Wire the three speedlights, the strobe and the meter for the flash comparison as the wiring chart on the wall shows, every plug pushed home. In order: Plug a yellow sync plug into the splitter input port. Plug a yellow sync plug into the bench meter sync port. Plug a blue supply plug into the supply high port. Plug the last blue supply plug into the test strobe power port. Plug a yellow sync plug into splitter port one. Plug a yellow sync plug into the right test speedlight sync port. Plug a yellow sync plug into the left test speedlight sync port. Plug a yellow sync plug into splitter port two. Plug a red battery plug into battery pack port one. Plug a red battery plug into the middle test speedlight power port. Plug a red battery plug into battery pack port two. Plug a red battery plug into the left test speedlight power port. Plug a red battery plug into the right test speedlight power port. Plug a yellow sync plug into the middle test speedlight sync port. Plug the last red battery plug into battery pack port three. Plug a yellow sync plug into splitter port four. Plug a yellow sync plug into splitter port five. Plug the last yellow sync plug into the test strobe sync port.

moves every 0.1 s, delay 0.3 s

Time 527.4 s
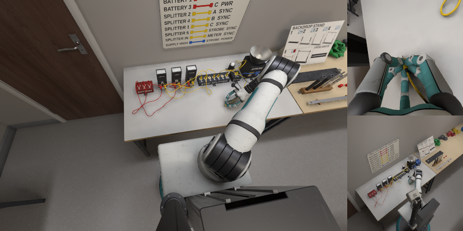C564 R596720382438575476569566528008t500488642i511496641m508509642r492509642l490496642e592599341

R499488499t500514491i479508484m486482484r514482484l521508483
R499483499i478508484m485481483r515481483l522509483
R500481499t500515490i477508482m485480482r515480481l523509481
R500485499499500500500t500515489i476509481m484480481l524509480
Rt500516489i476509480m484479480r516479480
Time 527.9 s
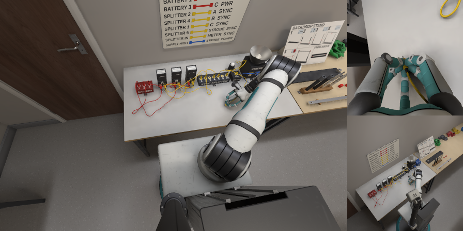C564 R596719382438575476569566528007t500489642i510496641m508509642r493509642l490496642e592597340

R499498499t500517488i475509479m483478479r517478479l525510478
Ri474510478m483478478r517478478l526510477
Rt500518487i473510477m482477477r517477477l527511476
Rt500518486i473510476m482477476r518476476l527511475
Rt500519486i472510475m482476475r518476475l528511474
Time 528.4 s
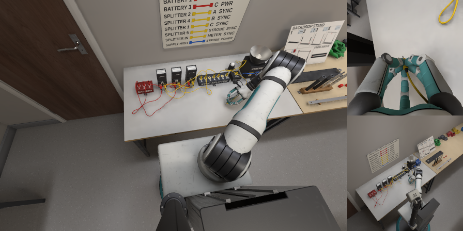C564 R596712382438575475569566528007t500489642i510496642m508509642r493508642l490496642e592593340

R499499499t500519485i471511474m481475474r519475473l529511473
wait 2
R505491499502505500500
R511483499503511501500
R520477500505518502500
R525478501506523503500
R528480503506526504500
R527484503506527505500t500520485i471510474m481475473r520475473l529510474
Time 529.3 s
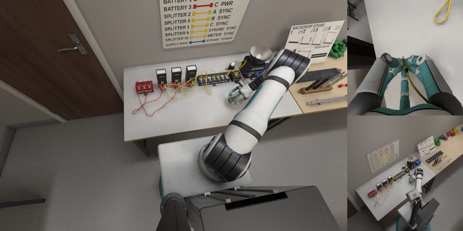C564 R597710381437575479571566525006t500489642i510496641m507509642r493508642l490497642e593590337

R526487503505526506500
R526489503505526506500
R526492503504526506500
R526493504504527506500
R526494505504527507500
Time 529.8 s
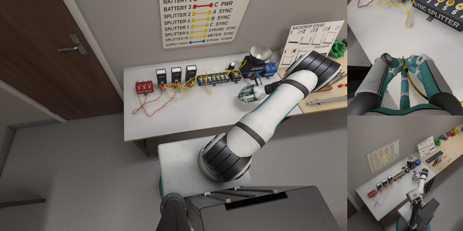C564 R612700385431569520570571497006t500489642i510496641m507509642r493508642l490497642e602583326

R526494506504526507500
R526495507504526507500
R526496509504526507500
R527497511504526508500
R528498513504525508500
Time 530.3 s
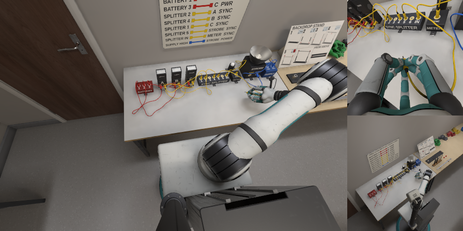C564 R627696389442559556553580472006t500489642i510496641m508509642r493508642l491497642e608582317

R528500517504525509500
R527502523504525509500
R523507532504523508500
R517513540504521508500
R508522543504515507500
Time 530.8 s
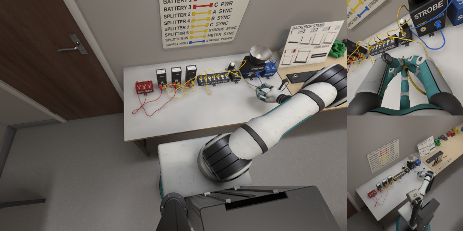C564 R643695397467547582523588459006t500489642i510496641m508509642r493508642l491497642e611584314

R500528542504509504500
R495532541504503500500
R493531539505498496500
R493524533505496495500
R494515525504497495500
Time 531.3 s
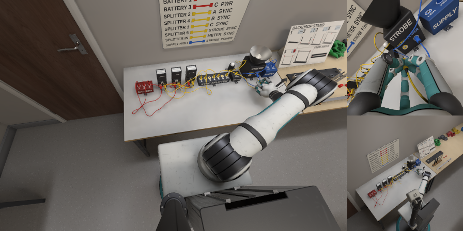C564 R651704417488538592497592462006t500489642i510496641m508509642r493508642l491497642e610598323

R495506514502498497500
hold
hold
hold
hold
